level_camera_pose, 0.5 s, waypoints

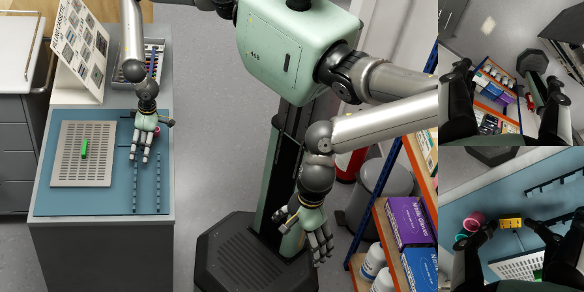R -151 1451 1365, -1 100 -3, -23 -3 -97, 47, tips 0 -33 145, 23 102 129, 0 31 146, -23 102 129. L 264 1136 780, 0 100 0, -68 0 74, 126, tips 0 76 145, 23 -74 147, 0 -74 147, -23 -74 147. Base. Camera 1487, 5 73 68, 100 -6 0
R462863591499600497477497403047t500500500i500500500m500500500r500500500 L566784445500600500432500574126t500500500i500500500m500500500r500500500 B500500500

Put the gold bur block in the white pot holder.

R462863591499600497477497403037t500505500m500495500r500500499
